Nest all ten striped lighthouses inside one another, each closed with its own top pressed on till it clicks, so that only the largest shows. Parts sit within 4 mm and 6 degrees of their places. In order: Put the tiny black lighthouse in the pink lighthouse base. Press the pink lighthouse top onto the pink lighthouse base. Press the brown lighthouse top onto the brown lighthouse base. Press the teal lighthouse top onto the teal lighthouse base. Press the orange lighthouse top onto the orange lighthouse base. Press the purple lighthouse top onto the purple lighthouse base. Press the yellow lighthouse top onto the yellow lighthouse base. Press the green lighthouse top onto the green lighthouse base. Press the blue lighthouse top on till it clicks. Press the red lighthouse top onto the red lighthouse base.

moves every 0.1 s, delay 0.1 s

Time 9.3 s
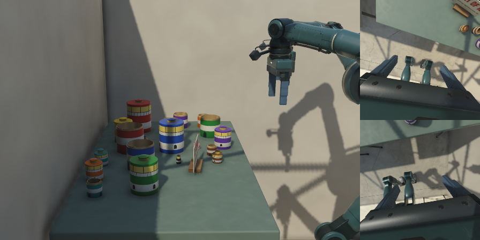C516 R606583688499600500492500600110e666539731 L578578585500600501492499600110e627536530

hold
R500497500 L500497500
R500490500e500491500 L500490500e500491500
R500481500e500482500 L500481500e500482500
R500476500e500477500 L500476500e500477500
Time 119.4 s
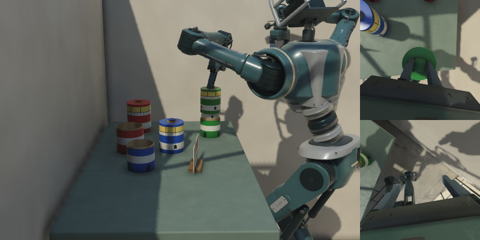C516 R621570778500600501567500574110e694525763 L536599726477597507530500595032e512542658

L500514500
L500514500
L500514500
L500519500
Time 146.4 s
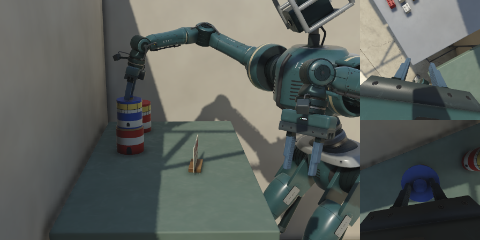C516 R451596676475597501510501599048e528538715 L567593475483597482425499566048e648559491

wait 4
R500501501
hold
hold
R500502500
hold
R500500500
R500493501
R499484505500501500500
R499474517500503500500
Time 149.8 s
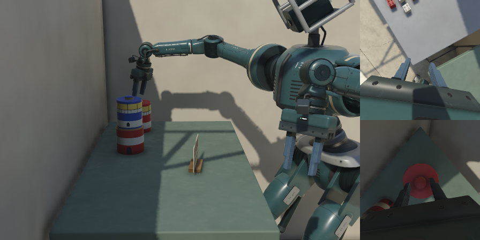C516 R453609748479597511552501585048e540553732 L567593475483597482425499566048e648559491

R500519500
R500517500
R500511500
hold
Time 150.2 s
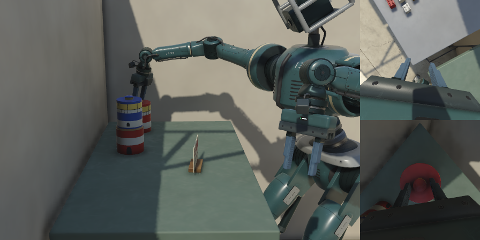C516 R453615748479597512552501585048e539554732 L566593475483597482425499566048e648559491

hold
R500500500
R500500500500500500460
R500500500500500500460
R500500500500500500460
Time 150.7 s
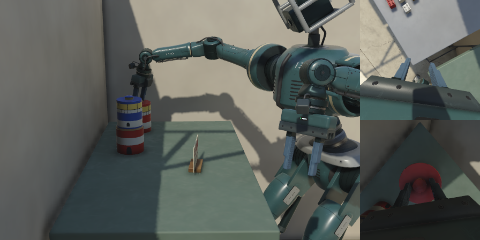C516 R453616748479597511552501585039e539554732 L566593475483597482425499566048e648559491

R500500499500500500461
hold
R500500500
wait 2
R500492499
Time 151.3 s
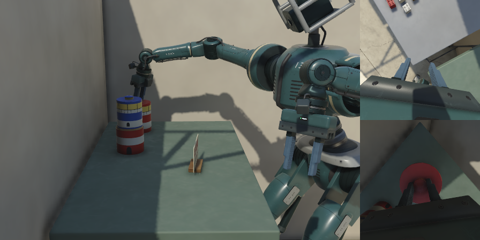C516 R453616748479597511552501585033e539554732 L566593475483597482425499566048e648559491

R500482496
R499469488e503495501
R499459479
R499454473500499500500
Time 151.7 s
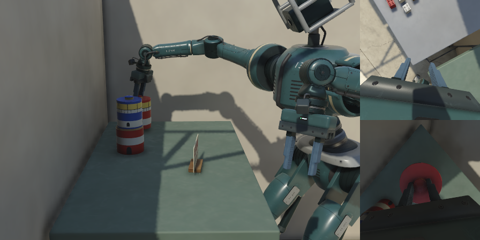C516 R453607744479597512552501585033e540552732 L566593475483597482425499566048e648559491

R498453470500498500500
R498454469500497500500
R497455468500496500500
R497456467500495500500
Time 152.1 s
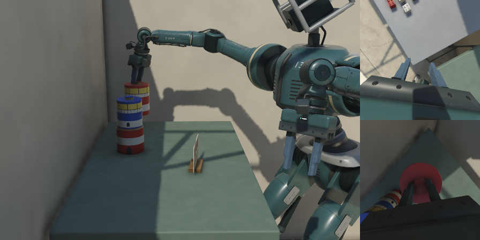C516 R453587732478597511549501587033e539543729 L566593475483597482425499566048e648559491

R496456466500495500500
R496457465500495500500
R496458465500495500500
R496460462500495500500e490481475
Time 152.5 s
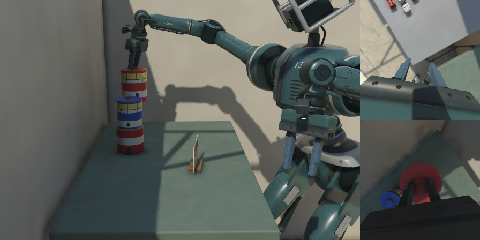C516 R451569717478597510542501591033e535533720 L566593475483597482425499566048e648559491

R496462460500495500500
R496469457500495500500
R498474452500495500500
R500486449500495500500
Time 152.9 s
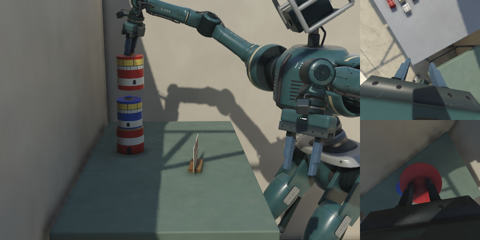C516 R450554700477597508535501594033e531526708 L566593475483597482425499566048e648559491

R501497448500495500500
R502507455500496500500
R502512465499496500500
R502512479
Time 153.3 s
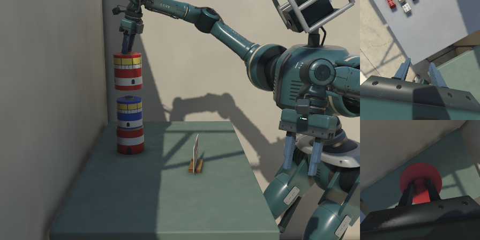C516 R450553679477597507529500596033e529523702 L566593475483597482425499566048e648559491

R501510491
R501506498e499505504
hold
R500500500
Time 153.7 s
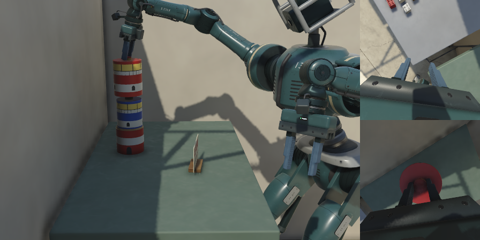C516 R451557675477597506528501596033e529524703 L566593475483597482425499566048e648559491

hold
R500501500
R501506501
R501511501
R501512501
